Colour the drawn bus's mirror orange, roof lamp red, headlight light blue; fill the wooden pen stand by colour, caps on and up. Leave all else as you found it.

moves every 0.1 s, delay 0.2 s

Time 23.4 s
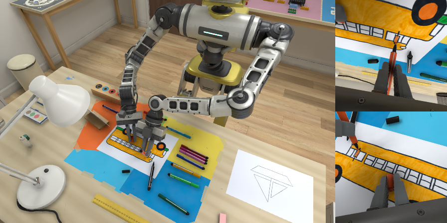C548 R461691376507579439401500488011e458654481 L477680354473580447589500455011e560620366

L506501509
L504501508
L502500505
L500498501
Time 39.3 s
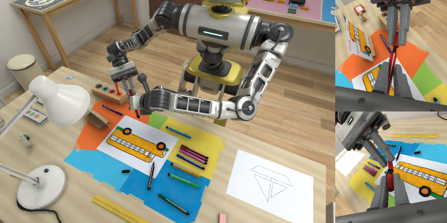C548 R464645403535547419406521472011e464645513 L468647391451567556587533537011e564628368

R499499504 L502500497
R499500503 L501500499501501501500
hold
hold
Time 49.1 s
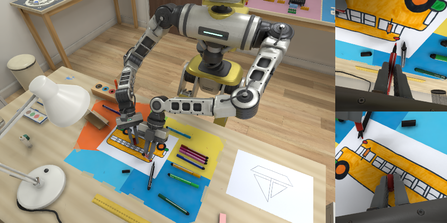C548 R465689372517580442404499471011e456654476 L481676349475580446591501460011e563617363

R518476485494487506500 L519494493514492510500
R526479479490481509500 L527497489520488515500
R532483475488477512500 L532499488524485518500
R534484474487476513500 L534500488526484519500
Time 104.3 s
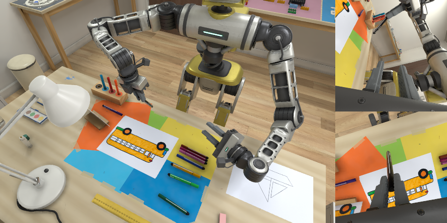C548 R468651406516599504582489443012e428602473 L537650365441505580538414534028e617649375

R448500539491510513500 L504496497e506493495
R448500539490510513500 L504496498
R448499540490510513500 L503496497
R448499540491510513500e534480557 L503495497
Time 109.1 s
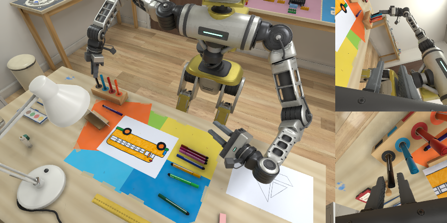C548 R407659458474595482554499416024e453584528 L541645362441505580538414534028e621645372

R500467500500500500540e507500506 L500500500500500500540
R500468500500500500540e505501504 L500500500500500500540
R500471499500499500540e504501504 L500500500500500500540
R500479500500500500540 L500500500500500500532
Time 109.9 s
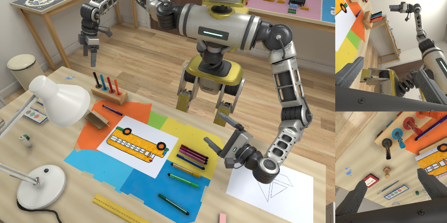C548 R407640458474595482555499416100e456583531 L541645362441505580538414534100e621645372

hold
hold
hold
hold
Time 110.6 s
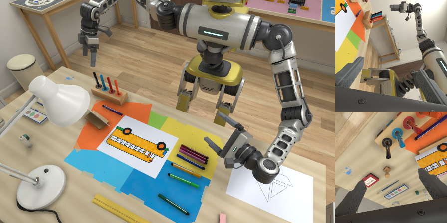C548 R407640458474595482555499416100e456583531 L541645362441505580538414534100e621645372

done
